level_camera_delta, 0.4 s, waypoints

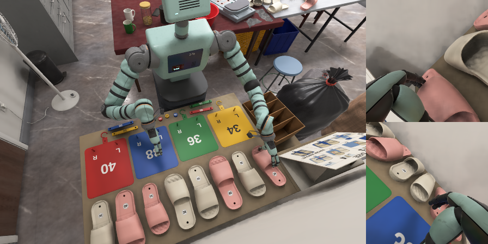R -126 788 332, 0 100 0, 31 0 -95, 81, tips 13 -16 100, 18 95 101, 3 95 102. L 438 867 290, 8 98 -17, -43 19 88, 81, tips 13 14 101, 18 -92 103, 3 -93 104. Base. Camera 1715, 0 86 50, 100 0 0

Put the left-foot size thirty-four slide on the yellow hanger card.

R500500500t500500500i500500500m500500500 L500501500500500500494t500489503i500511502m500512501 B500500500
